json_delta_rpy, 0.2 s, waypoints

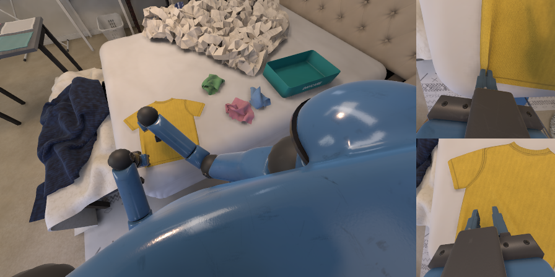R 591 53 78, 50 12 -86, 23 -97 0, 31. L 429 152 14, 25 -6 -97, -23 -97 0, 3. Base. Camera 88 -29 691, 42 -22 -88, -45 -89 0

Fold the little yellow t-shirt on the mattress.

{"right": {"position": {"x": 45.0, "y": 44.5, "z": -10.0}, "rotation": {"roll": 0.2, "pitch": 1.0, "yaw": -1.9}}, "left": {"position": {"x": 0.7, "y": -0.4, "z": 0.2}, "rotation": {"roll": 0.2, "pitch": 0.3, "yaw": 0.0}}, "base": {"forward": -0.9, "left": -0.5, "turn_left": 0.0}}
